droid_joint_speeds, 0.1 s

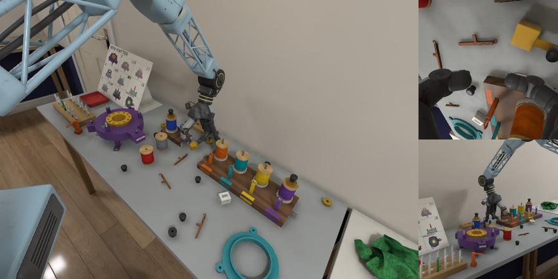R joints 35 60 -11 80 10 66 13, 550 -447 76, -32 28 -90, 41 -82 -40, 43, tips 0 -34 158, 30 126 155, 0 32 160, -30 125 157. Torso joints 578. Base. Camera -113 -321 645, 75 -22 -63, -22 -97 8

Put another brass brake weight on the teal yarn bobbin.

[0.05, -0.09, -0.05, 0.04, 0.26, -0.18, 0.35, 0.72, 0.000, 0.000, 0.000, 0.000, -0.018, 0.023, 0.000, 0.000, 0.000, 0.000, 0.000, 0.000, 0.000, 0.000, 0.000, 0.00]
